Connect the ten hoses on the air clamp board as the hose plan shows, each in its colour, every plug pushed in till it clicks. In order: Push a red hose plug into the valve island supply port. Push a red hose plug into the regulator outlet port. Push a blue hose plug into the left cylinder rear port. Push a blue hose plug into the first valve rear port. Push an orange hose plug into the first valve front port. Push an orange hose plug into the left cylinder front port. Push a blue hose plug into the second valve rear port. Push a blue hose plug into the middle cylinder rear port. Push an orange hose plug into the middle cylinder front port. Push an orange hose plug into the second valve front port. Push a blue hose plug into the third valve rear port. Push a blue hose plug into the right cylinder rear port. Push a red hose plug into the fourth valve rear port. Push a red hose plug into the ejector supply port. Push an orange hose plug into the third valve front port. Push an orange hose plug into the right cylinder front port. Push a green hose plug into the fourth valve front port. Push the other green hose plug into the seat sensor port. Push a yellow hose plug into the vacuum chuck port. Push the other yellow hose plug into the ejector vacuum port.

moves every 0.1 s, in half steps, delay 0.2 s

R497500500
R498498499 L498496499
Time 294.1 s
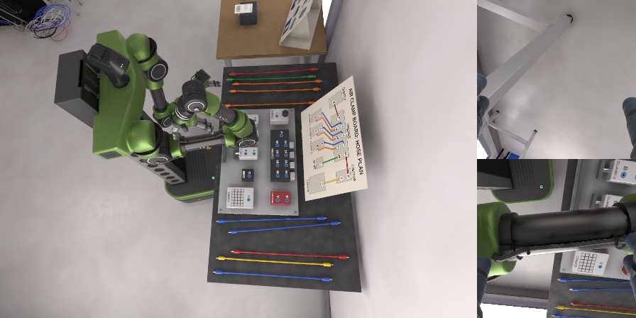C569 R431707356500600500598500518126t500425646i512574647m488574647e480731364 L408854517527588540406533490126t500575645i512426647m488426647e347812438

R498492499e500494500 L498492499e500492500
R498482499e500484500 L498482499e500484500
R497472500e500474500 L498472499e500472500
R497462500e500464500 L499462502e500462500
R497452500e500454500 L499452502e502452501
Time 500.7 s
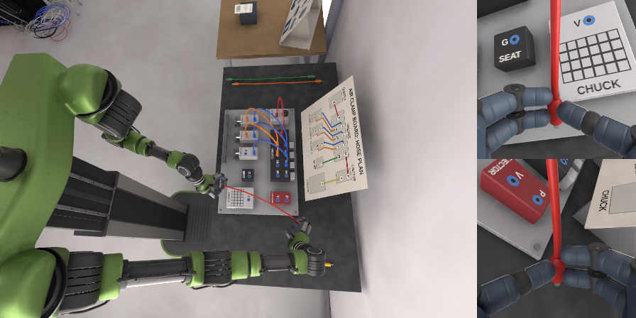C569 R533774277514560579573440533004t500491627i512512631m488512632e457703236 L451778318562578508474530408004t500509628i512488631m488488632e342719365

R493492500513512513500 L512490511495498486500
R490490503520522520500 L527486518494496475500
R491486506528530526500 L541484522494494468500
R492486514533538530500 L567484524492490461500
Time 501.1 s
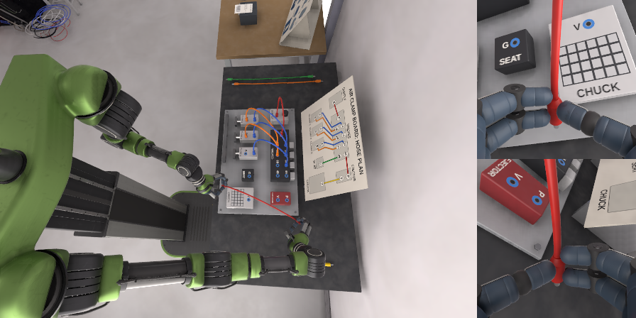C569 R533774277514557581576442528004t500491627i512512631m488512632e457702234 L452777319565575507476529408004t500509628i512488631m488488632e340719364

R492486524537542531500 L590484524491488456500
R494488538535544530500 L615486525491486456500
R492490547534544528500t500508495m500490494 L632488525491484456500t500492495
R490490553531540526500t500509495i500491495m500489494 L645490525490484460500t500490494i500508495m500511493
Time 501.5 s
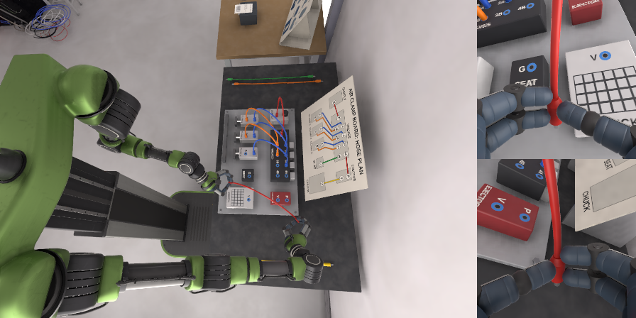C569 R532772280523546586588452502004t500491627i512512631m488512632e454706233 L464774322579561507487529405004t500509628i512488631m488488632e340720356

R488492556529536522500t500510494i500490494m500488493 L649490523491486463500t500489493i500509494m500512492
R482492557527532521500t500511493m500488492 L650488521490488467500i500510494m500513492
R478494556523530520500 L649486519492488471500
R472494554523526520500 L650484514491490476500
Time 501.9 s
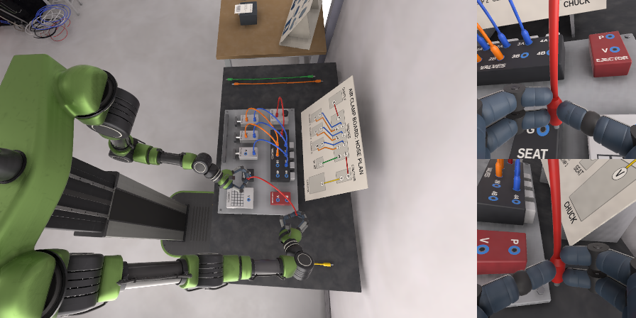C569 R532770288536536586591467476004t500491627i512512631m488512632e446714234 L487772326590543512500526403004t500509628i512488631m488488632e355729348

R468496551521524519500t500510494m500488493 L647482512490492477500
R468498546518520516500t500509495i500491495m500490494 L632482508490494480500
R470504540515516514500t500507496i500492495 L614486506492496484500
R475510529510512510500 L585494504494496488500
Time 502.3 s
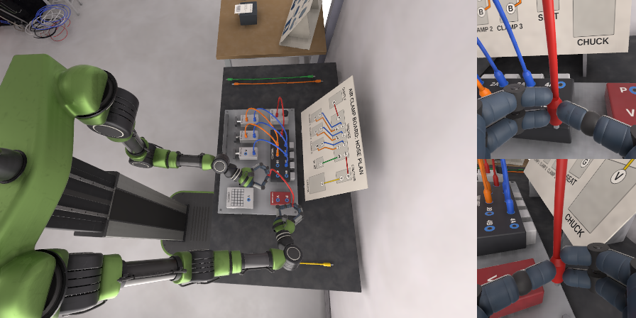C569 R527770297546531583589482458004t500491627i512512631m488512632e436721237 L513769329595529515510519402004t500509628i512488631m488488632e374734345

R480516520508508506500 L559504502496498492500
L532506501t500492495i500507496m500510494
R492506504 Lt500492496
hold
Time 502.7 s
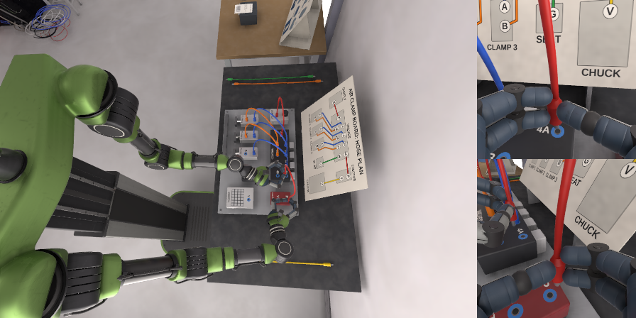C569 R524772301549529582587489452004t500491627i512512631m488512632e431724238 L525769329596524516512516402004t500509628i512488631m488488632e385736344

hold
hold
R497504500 L497504500
R499508502 L497508500
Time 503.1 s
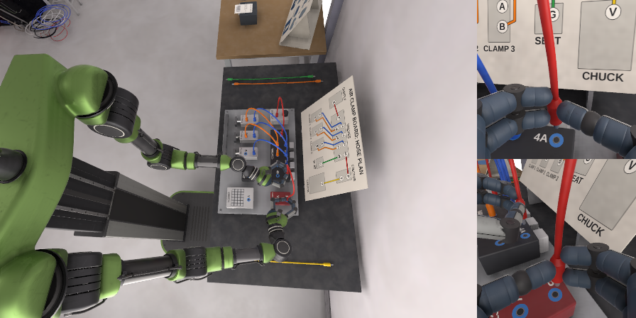C569 R524772301549528582587489452004t500491627i512512631m488512632e431724238 L526769330596524516512516402004t500509628i512488631m488488632e386736344

R498516503501498498500 L499516502499500502500
R498518503501498496500 L498518503
R498520503 L498520503
R498518503 L498518503499500502500
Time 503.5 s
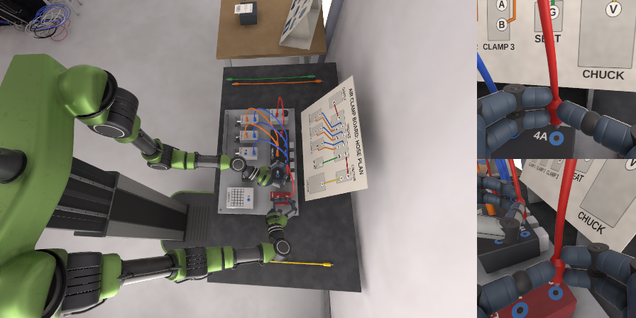C569 R524774302549528583587489452004t500491627i512512631m488512632e433723238 L526771330596524516512515402004t500509628i512488631m488488632e386736343

R496516502500500497500 L499516502
R497514500 L497514500
R498512499 L498512499
R498512499500500500500 L498512499
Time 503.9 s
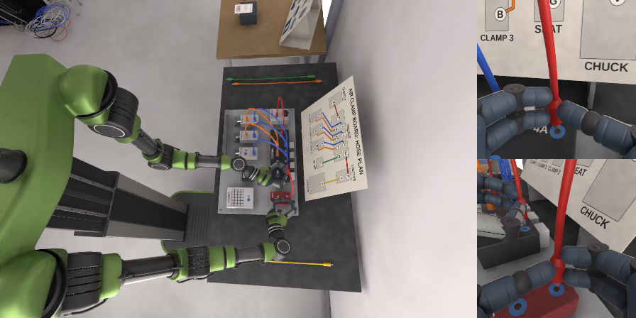C569 R524777302549527583587487453004t500491627i512512631m488512632e434722239 L526774330596525515512515402004t500509628i512488631m488488632e387736343

R498512499 L498512499
R497512500 L498512499
R497512500 L497512500t500492495
R497512500t500508495 L497514500
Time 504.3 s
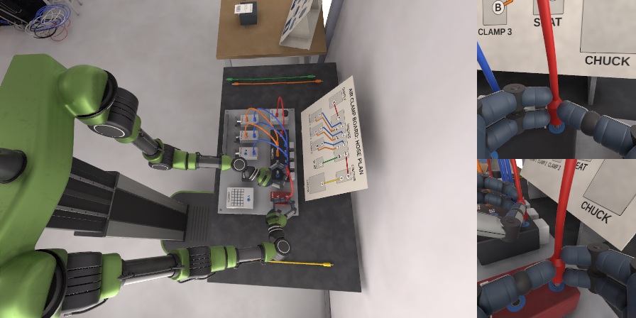C569 R524779302549527583587487453004t500491627i512512631m488512632e436720239 L526776330596525515512515402004t500509628i512488631m488488632e387736343

R498516499t500509495i500491495m500489494 L499516502t500490494i500509495m500512493
R498516499t500511494i500490494m500488493 L500516500t500489493
R497518500t500511493 L497518500i500510494m500513492
R497520500 L497520500
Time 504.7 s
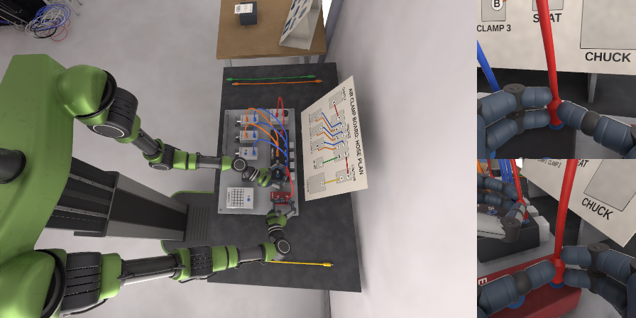C569 R524781302549526583587487453004t500491627i512512631m488512632e439719239 L526778330596525515512515402004t500509628i512488631m488488632e388736343

R497522500 L497524500
R497522500 L499526502
hold
hold
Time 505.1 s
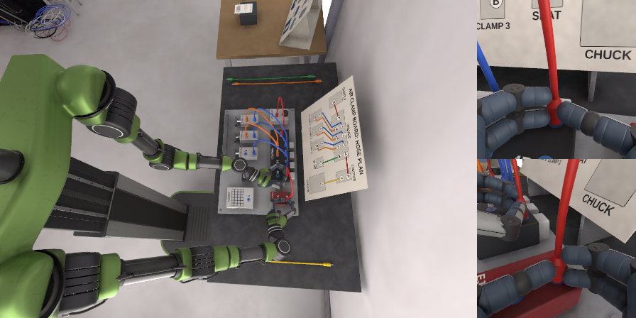C569 R524782302549526583587487453004t500491627i512512631m488512632e441717239 L526779330596524515512515402004t500509627i512488631m488487632e389736343

hold
hold
R498506499 L497506500
R498496499 L497496500
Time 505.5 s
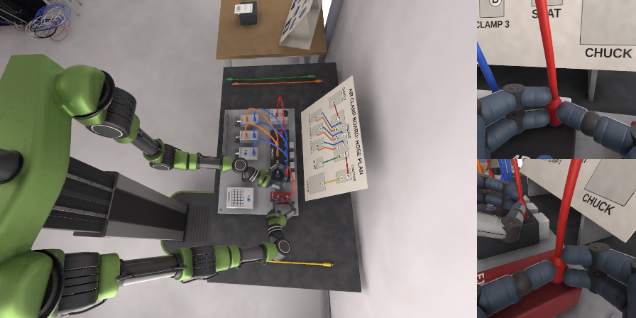C569 R524782302549526583587487453004t500491627i512512631m488512632e442716240 L526779330596524515512515402004t500509627i512487631m488487632e389736343

R497494500 L497494500
hold
hold
Lt500491494i500509495m500512493
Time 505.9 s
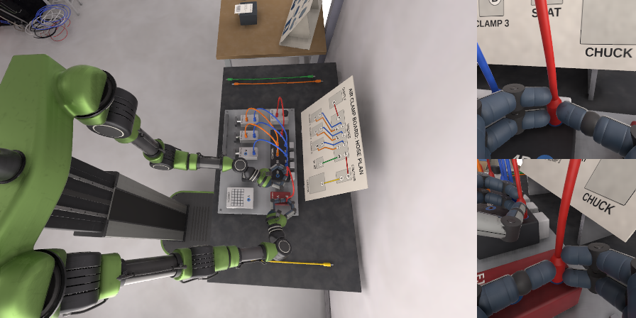C569 R524782302549527583587488453004t500491627i512512631m488512632e439719239 L526779330595526515512515402004t500509627i512487631m488487632e388736343

Lt500493496i500507496m500510494
Lt500491495i500508495m500511493
R498498499 L498498499t500490493i500510494m500513492
R498502499 L498502499t500489493
Rt500509494i500491494m500489493 L498504499t500491494i500509495m500511493
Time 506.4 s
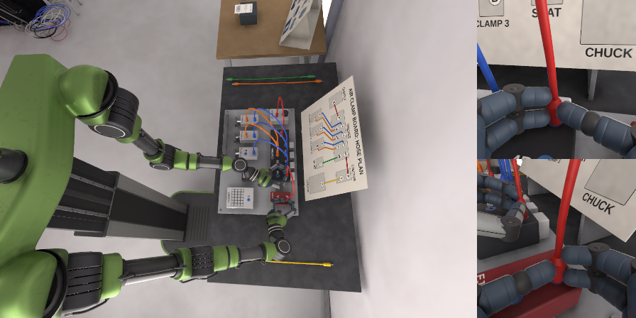C569 R524782302549527583587488453004t500491627i512512631m488512632e438719239 L526779330595526515512515402004t500509627i512488631m488488632e388736343

R497504500t500501498i500497497m500497496 Lt500499498i500502497m500504495
Rt500492501i500505499m500505498 Lt500509501i500495499m500496497
Rt500489503i500508500m500508499 Lt500512502i500493500m500493498
Rt500488503i500508500m500509500 Lt500512503i500493501m500492500
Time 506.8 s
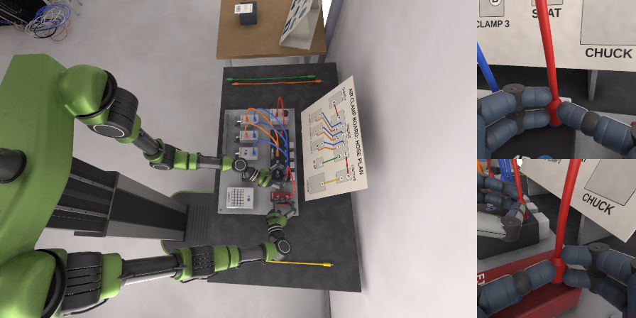C569 R524782302549527583587487452005t500490627i512512631m488512631e440718239 L526779330596525516512515402005t500509627i512487630m488487631e388736343

Rt500494501m500505500 Lt500506502i500496501m500495501
Rt500498500i500501500
hold
R491498488 L488496496501500498500
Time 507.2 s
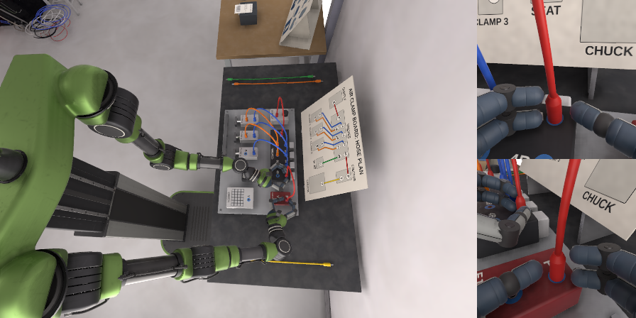C569 R524783302549527583587487453024t500479629i512520630m488520630e440718239 L526780330595525515512515402024t500521630i512480631m488480630e388736343

R477496470500500503500 L472494491504500498500
R453496449500502507500 L453486479514500495500
R421496435500502513500 L443476466524502491500
R389492431498504519500 L442456451535506484500
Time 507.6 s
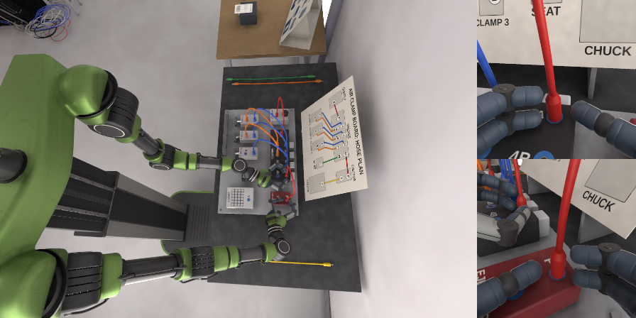C569 R523783300549527583587488452024t500479629i512520630m488520630e435721237 L524779329596525516512516402024t500522630i512480631m488480631e385736344

R367482434495504526500 L450432437545512477500
R356470445491504531500 L466406426553518467500
R355458462489504534500 L480386417555522461500
R366448478488502536500 L493374414556526460500
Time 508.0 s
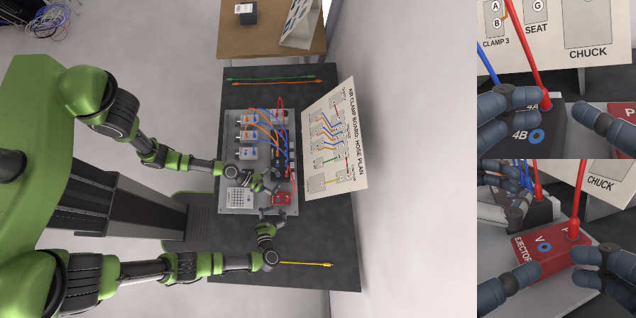C569 R503781288547536581587498451024t500479629i512520630m488520630e411732233 L515770320598511515510537408024t500522630i512480631m488480631e377735346

R378438492486502537500 L502364411556528460500
R394430504485500536500 L510360414559530462500
R406426514485500536500 L518358421561528466500
R421422525485500536500 L524360435566526470500
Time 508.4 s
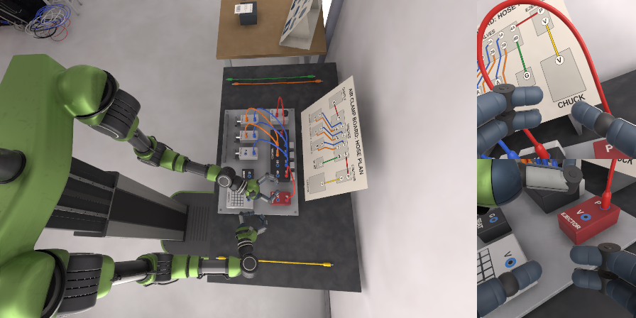C569 R483772285539551576585511449024t500479629i512520630m488520630e390736233 L515749306599487500508562422024t500522630i512480631m488480631e377735348

R432420533485500536500 L532364454568520474500
R444420543485498533500 L537370478569514482500
R456420552486496532500 L540378503568508489500
R468426556488496529500 L539392525564502496500
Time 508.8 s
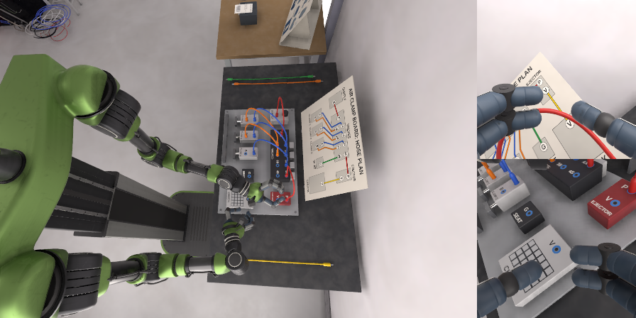C569 R471760290528565571581523447024t500479629i512520630m488520630e384736233 L520727296595476480511585448024t500522630i512480631m488480631e384736346

R477434553489496524500 L532410540556498500500
R483452542491496518500 L522434540540494503500
R491470526 L512460527523496503500
R493486512
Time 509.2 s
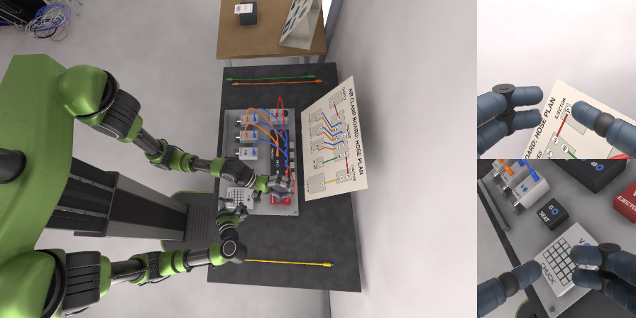C569 R467750298517573567579530446024t500479629i512520630m488520630e389736234 L525712301594482473512597477024t500522630i512480631m488480631e393736343

L499494504
hold
hold
hold
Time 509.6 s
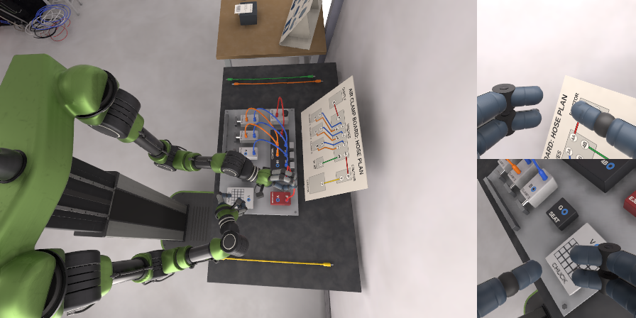C569 R466748299515574566578532447024t500479629i512520630m488520630e391736234 L526710303595484473511598482024t500522630i512480631m488480631e395736342

hold
hold
R500500500
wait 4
B500503500
B499508500
B499515500
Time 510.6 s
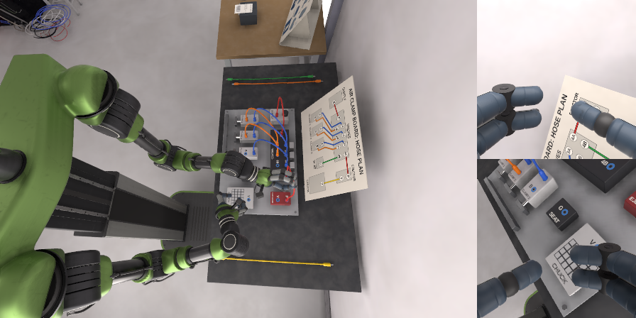C569 R467748299515574566578532447024t500479629i512520630m488520630e391736235 L526710303595484473511598482024t500522630i512480631m488480631e395736342

B498522500
B498528500
B497533500
B496539500
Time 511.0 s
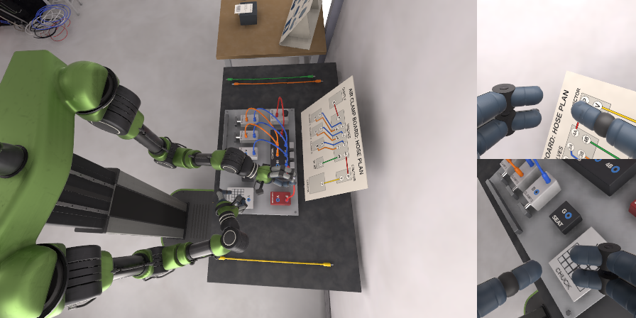C569 R466748307515573566578532447024t500479629i512520630m488520630e391736243 L526710310595484473511598482024t500522630i512480631m488480631e394736351

B496544500
B496549500
B495554500
B494559500
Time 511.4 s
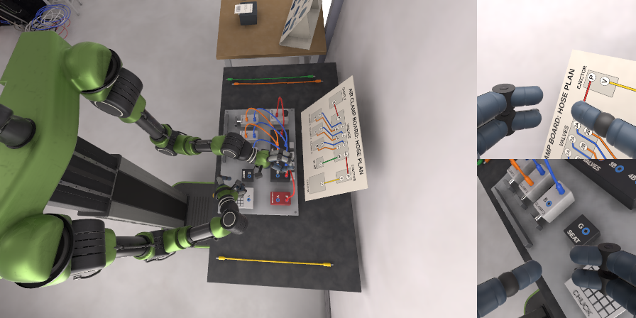C569 R466748322515573566578532447024t500479629i512520630m488520630e390736260 L525710325595484473511598482024t500522630i512480631m488480631e394736368

B494562500
B495565500
B494568500
B494571500
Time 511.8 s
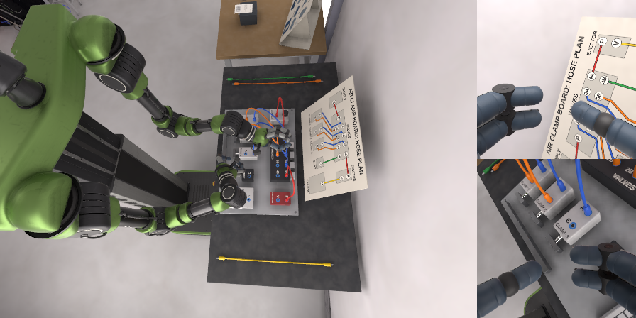C569 R465748347515573566578532447024t500479629i512520630m488520630e389736285 L524710350595484473511598482024t500522630i512480631m488480631e393736393

B493573500
B494575500
B493575500
B493575500
